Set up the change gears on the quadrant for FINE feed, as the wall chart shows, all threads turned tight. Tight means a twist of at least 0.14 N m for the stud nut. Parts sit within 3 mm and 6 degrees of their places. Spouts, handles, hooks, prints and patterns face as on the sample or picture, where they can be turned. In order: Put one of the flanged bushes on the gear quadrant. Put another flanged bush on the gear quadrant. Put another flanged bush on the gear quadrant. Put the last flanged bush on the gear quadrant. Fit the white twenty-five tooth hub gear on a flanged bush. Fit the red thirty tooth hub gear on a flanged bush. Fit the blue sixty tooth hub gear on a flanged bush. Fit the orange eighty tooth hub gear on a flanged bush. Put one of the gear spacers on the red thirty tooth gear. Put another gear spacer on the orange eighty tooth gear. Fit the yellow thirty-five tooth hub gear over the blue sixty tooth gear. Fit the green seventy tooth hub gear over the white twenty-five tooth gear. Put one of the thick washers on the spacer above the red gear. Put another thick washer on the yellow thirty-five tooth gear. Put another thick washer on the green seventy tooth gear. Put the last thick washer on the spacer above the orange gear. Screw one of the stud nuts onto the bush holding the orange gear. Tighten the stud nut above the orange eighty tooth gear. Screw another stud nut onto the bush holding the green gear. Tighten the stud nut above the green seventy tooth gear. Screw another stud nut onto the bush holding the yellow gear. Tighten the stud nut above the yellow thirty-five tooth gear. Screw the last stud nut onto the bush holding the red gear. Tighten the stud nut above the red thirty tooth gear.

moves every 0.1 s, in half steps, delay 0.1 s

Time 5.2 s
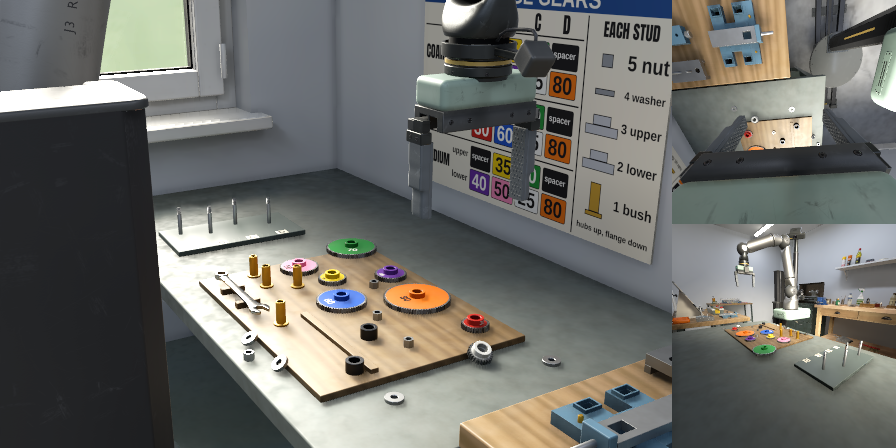C518 R535557443500600500412500452110e458470405

hold
B503500500
B512500500
B524500500
B536501500
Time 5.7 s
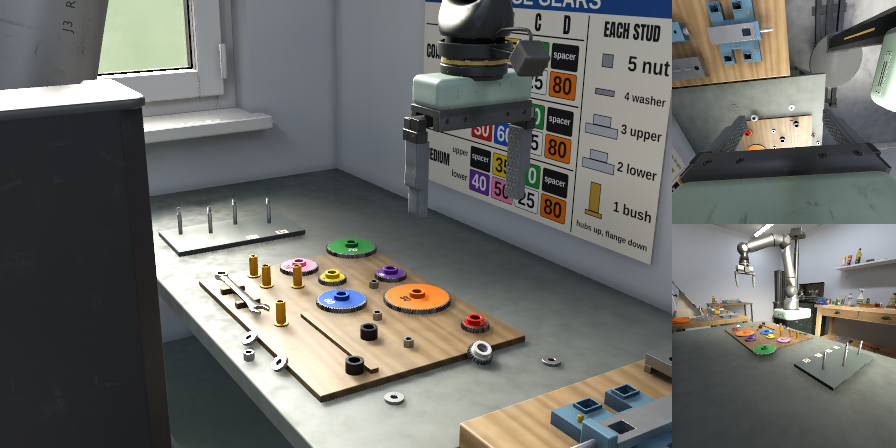C518 R533557447500600500412500452110e455470409

B545501500
B553500500
B559500500
B562501500
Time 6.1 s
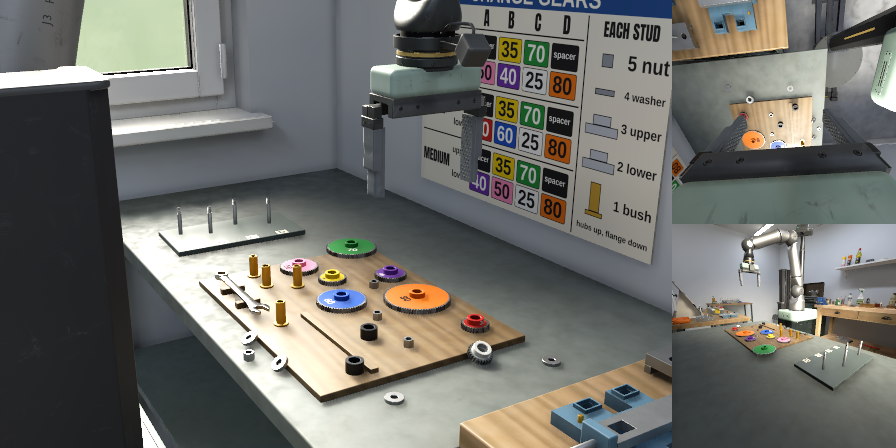C518 R522557467500600500412500452110e444470429

B563501499
B562500499
B559501500
B553501500
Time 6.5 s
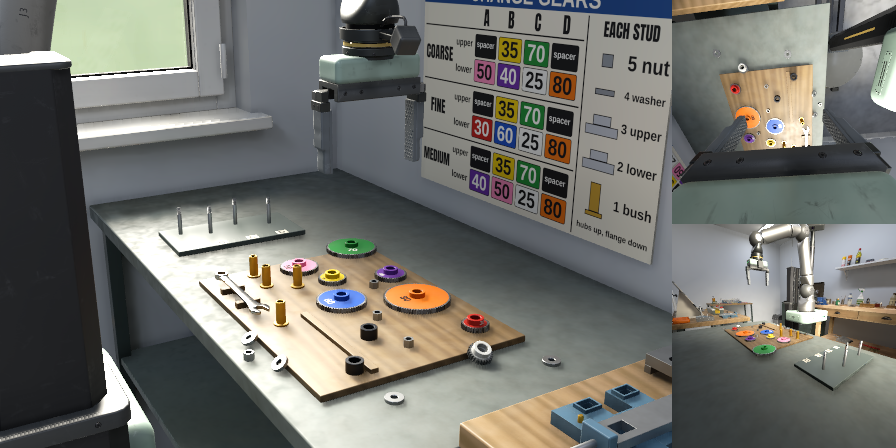C518 R508557492500600500412500452110e431470453

B545500500
B536500500
B525500500
hold
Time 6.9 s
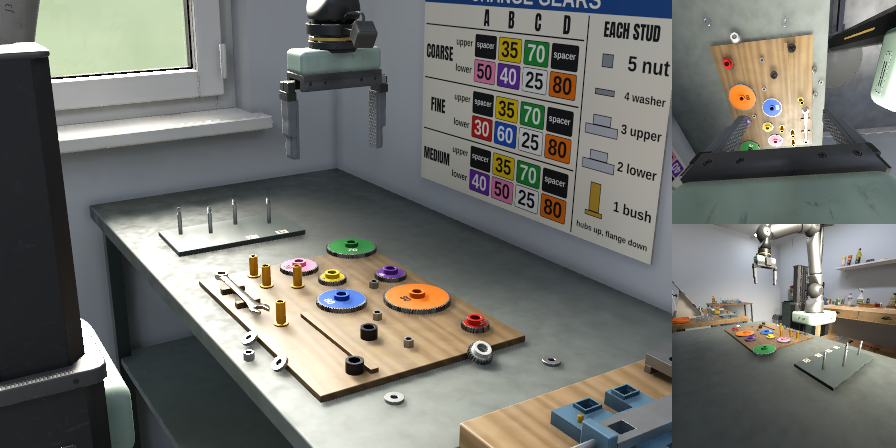C518 R500557506500600500412500452110e423470468

hold
hold
hold
hold
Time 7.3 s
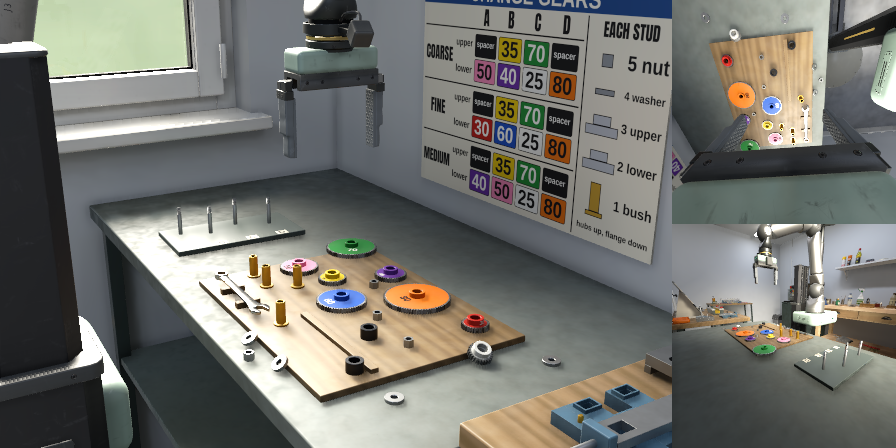C518 R500557506500600500412500452110e423470468

hold
hold
R495486509500504500460
R487474521500508500460
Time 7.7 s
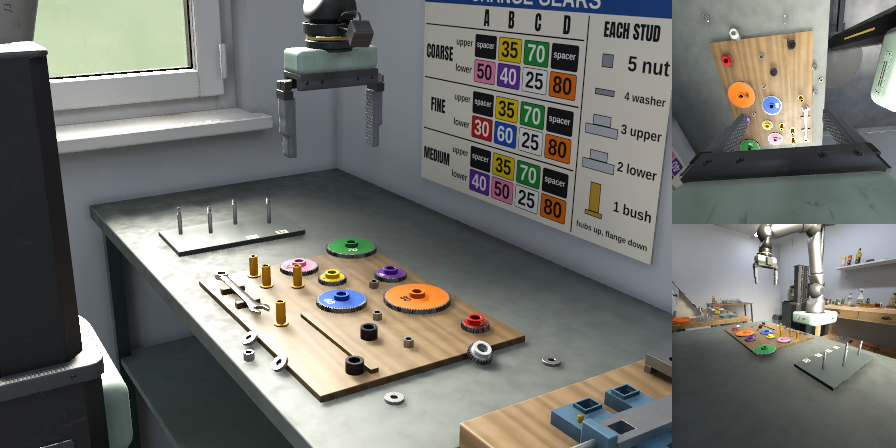C518 R500556507500600500411500454093e422470468

R469474546500514500460
R454482570500520500460
R444490587500524500475
R442498592500526500500
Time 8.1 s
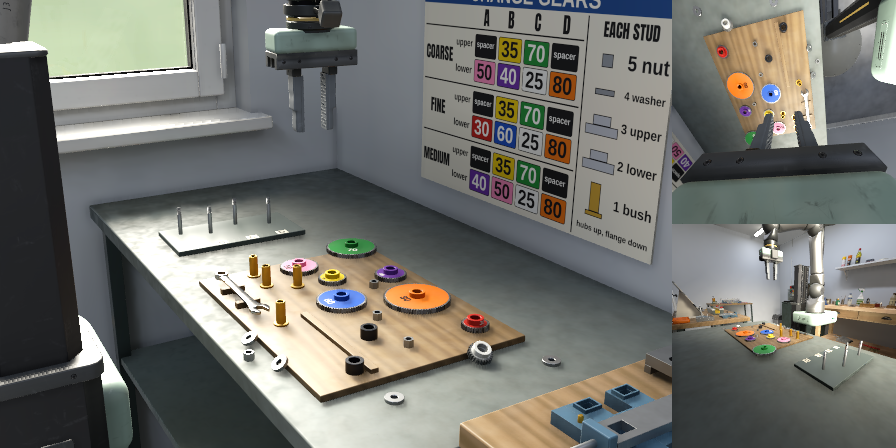C518 R490551521501600500406501467028e419469470

R442506592500526500500
R443514590500526500500
R446532586501524502500
R449550580501524502500
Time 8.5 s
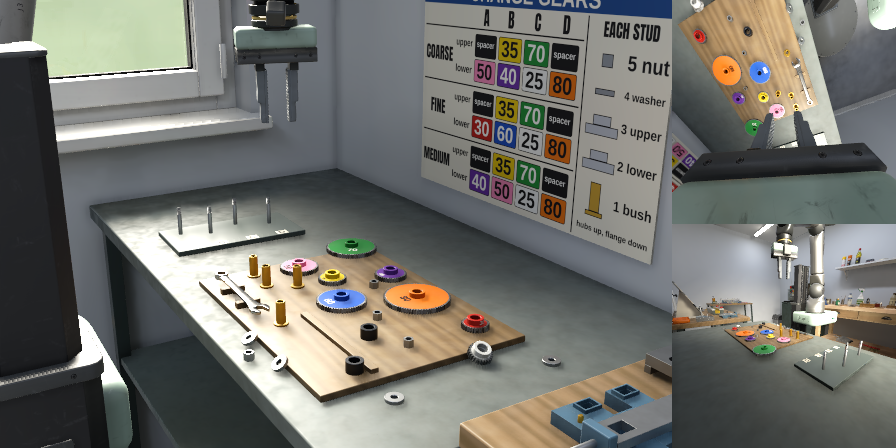C518 R478555541500600500401500486028e421471476

R457570566500526500500
R464586554500526500500
R472596542500526500500
R479602533502526499500e532522545
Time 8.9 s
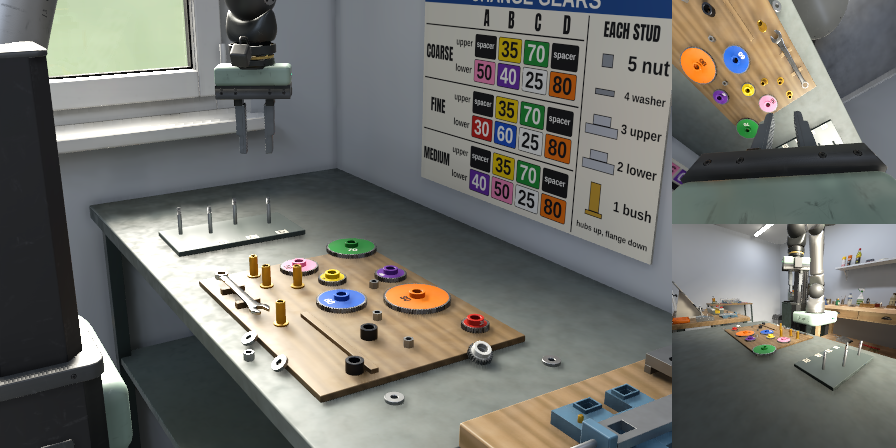C518 R469573554500600499400500506028e426474486

R486606523502526499500
R489608515500524500500
R491602510500524500500
R496592506502522499500
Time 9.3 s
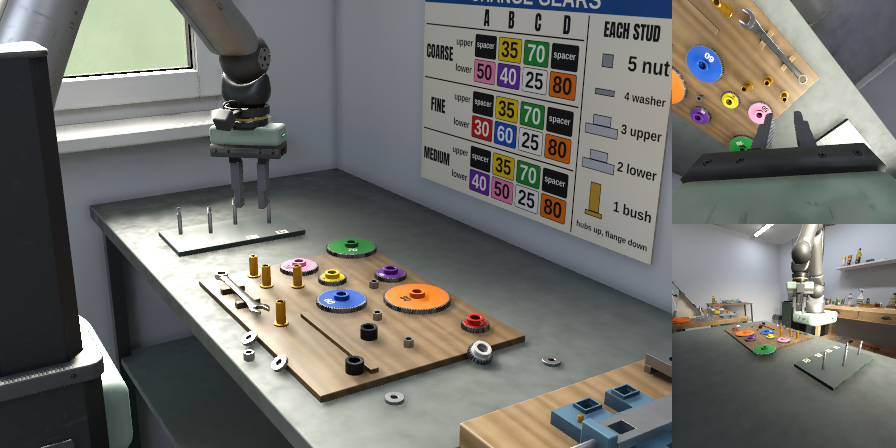C518 R467597558500600499403500525028e433480497

R499568503502516499500
R500544500500510500500
R500520500
hold
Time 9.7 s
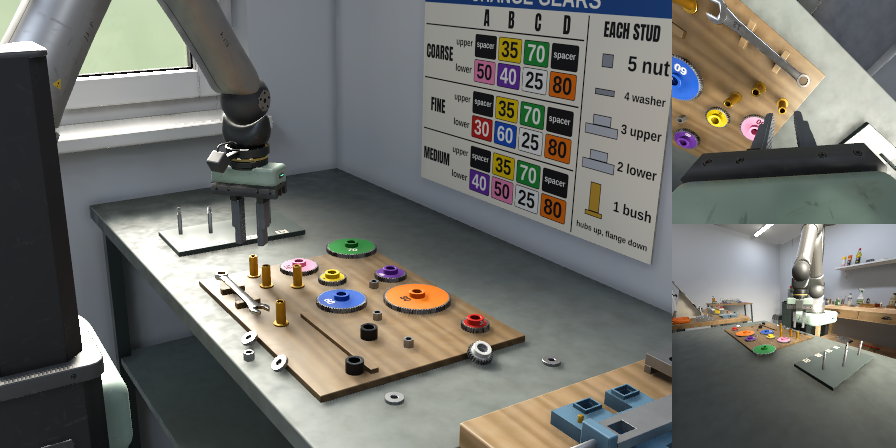C518 R467608558500600499406500533028e436484503

hold
hold
hold
R501516497
R502534495
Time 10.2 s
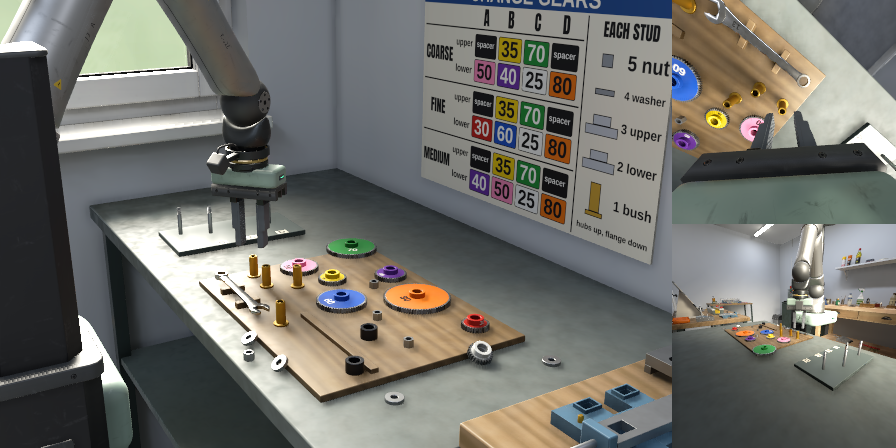C518 R467609558500600500406500533028e436485504

R503540497
R501538497
R500528500
R500514500
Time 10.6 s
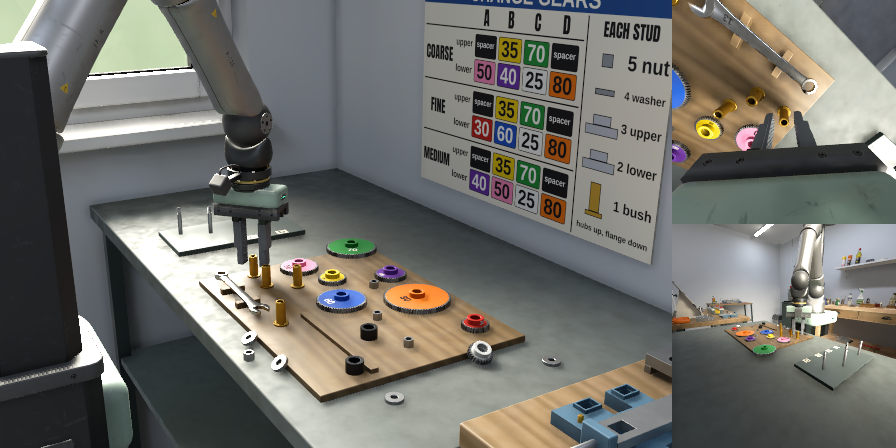C518 R467617557500600500406500533028e439488508

R500504500
hold
R500500500500502500472
hold
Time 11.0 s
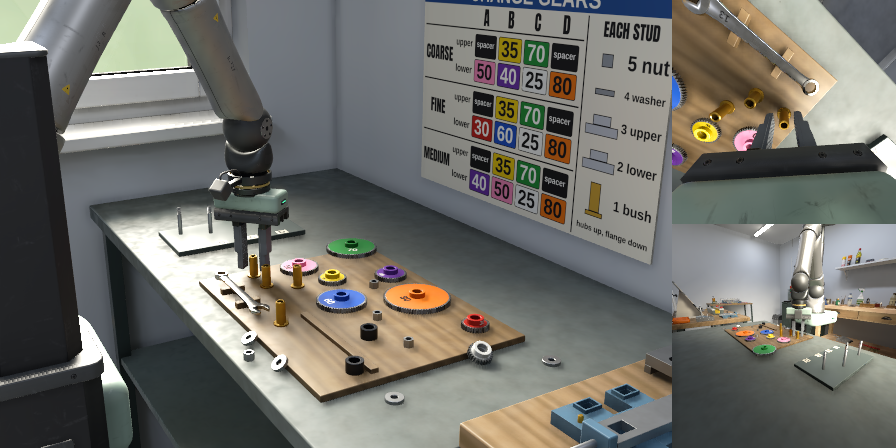C518 R467618557500600500406500534023e439489508

hold
hold
R500498500
R500484500
R500466500
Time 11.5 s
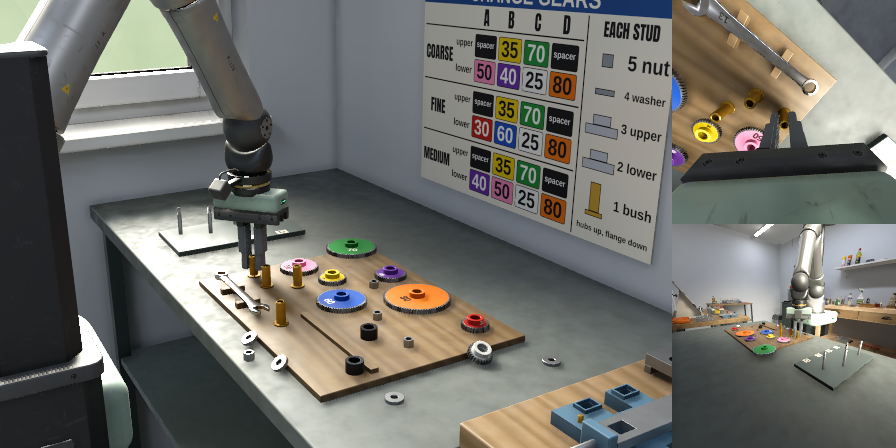C518 R467616557500600500406500534013e438488507

R499444503
R499432509
R502436534
R501448563
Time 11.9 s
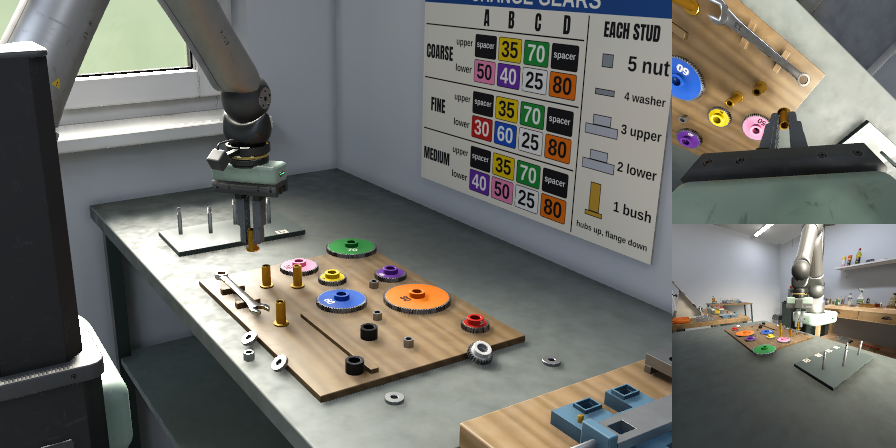C518 R467603561500600500406500534013e434483502

R501466584
R501480600
R502492608e517544556
R502498606
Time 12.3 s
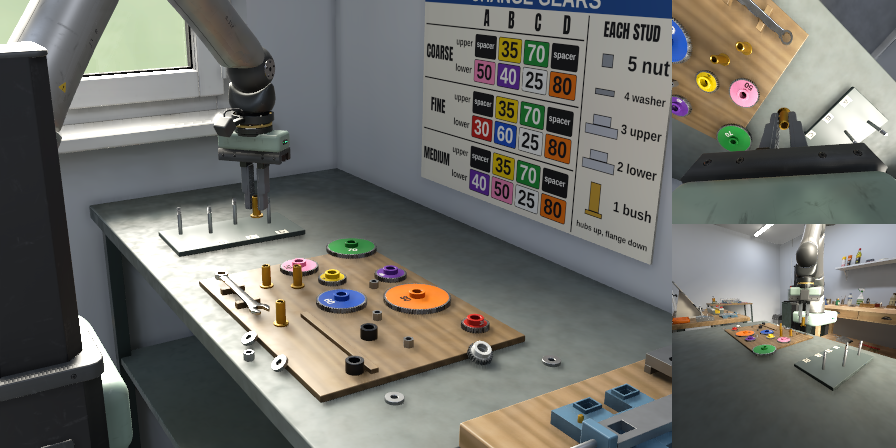C518 R467598582500600499406500534013e436490513

R504500605
R502502608
R502502606
R502502606
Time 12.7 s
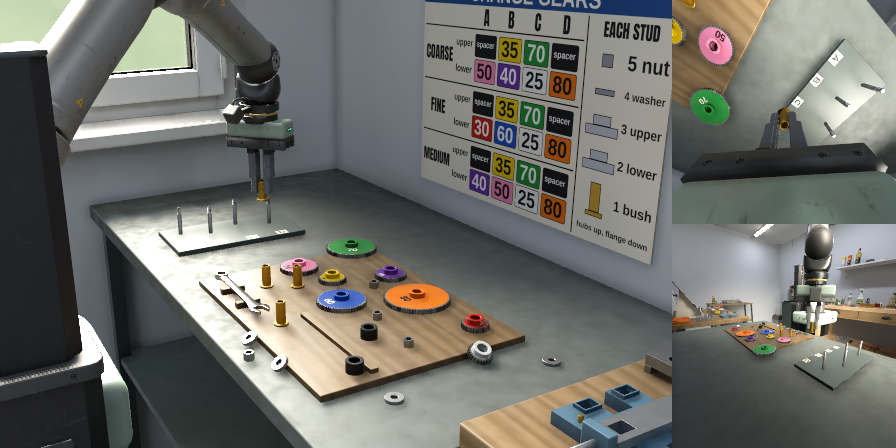C518 R468598605500600499406500534013e438505527

R501504600
R504508590
R503508564
R500510541
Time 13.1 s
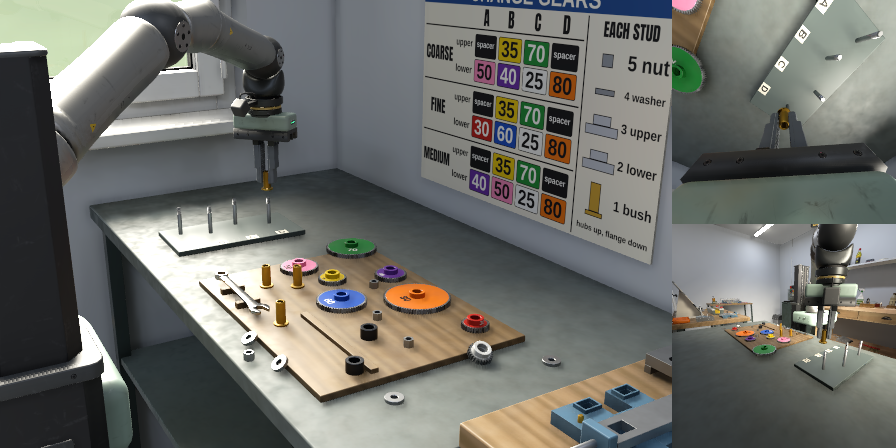C518 R468599624500600499406500534013e438526540

R502504519
hold
hold
hold
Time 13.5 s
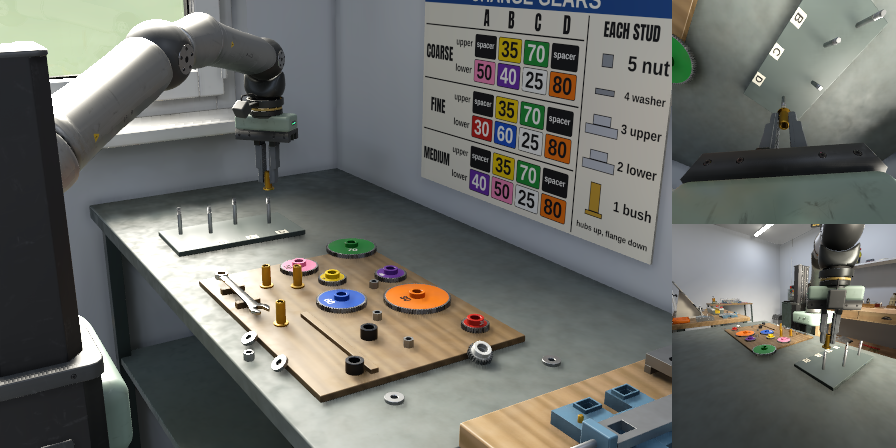C518 R468600626500600500406500534013e438530542

hold
R499504498
R498508496
R498510496
R500510496
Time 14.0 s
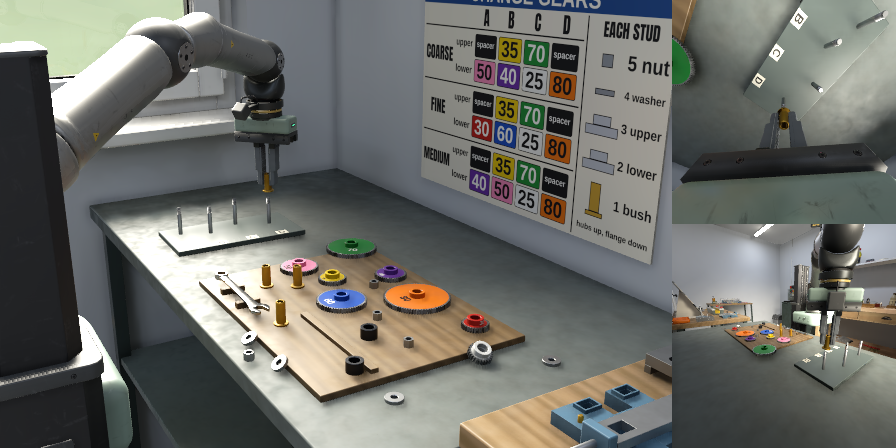C518 R468601626500600500406500534013e438529542

R500510496
R499510498
R500510500
R500512500
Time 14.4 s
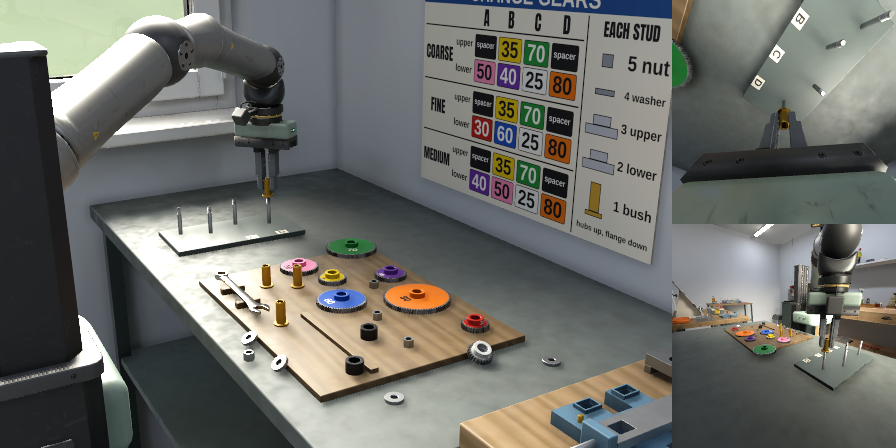C518 R468604625500600500406500534013e438529542

R500510500
R500512500
R500512500
R500512500
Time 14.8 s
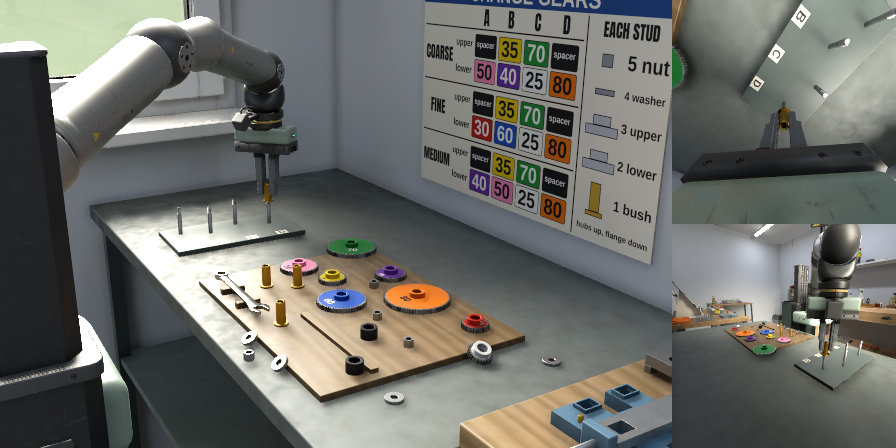C518 R468606625500600500406500534013e438530542

R500510500
R500510500
R500512500
R500512500
